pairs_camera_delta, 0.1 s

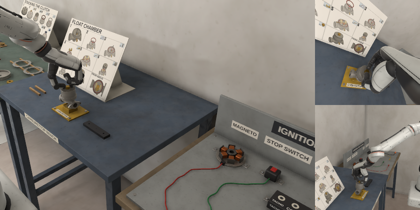R -362 -66 1285, -5 86 50, 87 -21 45, 3, tips 25 48 154, 26 82 157, 9 61 105, -14 57 94, -30 56 84. Camera 717, 4 -86 -51

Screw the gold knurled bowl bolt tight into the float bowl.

position x=+0 y=+1 z=+0 rotation rx=-0.2 ry=+2.2 rz=+1.2 grip=-3 thumb thumb_x=+1 thumb_y=+14 thumb_z=-6 index index_x=+2 index_y=-13 index_z=-7 middle middle_x=+0 middle_y=+0 middle_z=-4 ring ring_x=+0 ring_y=+0 ring_z=-4 little little_x=+1 little_y=+0 little_z=-4
